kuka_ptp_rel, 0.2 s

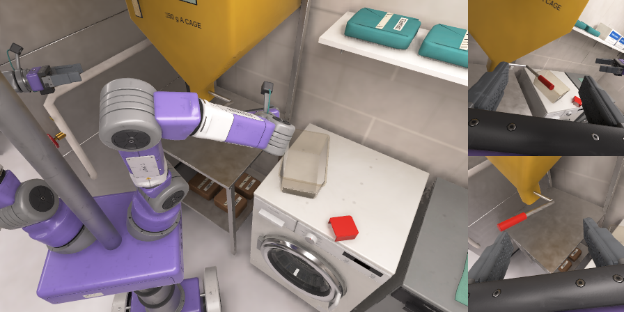R joints 55 -28 -32 127 53 72 63, 186 -443 508, 91 7 -42, 7 -100 -1, 94. L joints -5 3 -12 121 74 72 71, 397 58 564, 24 -97 -7, -93 -25 28, 94. Torso joints 392. Camera -436 -311 1037, 65 -9 -75, -16 -99 -2

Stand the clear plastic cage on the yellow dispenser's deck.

R: PTP_REL {A1 0.51, A2 6.46, A3 1.02, A4 -2.42, A5 -0.06, A6 -6.17, A7 1.27}
R: GRIP(54.0)
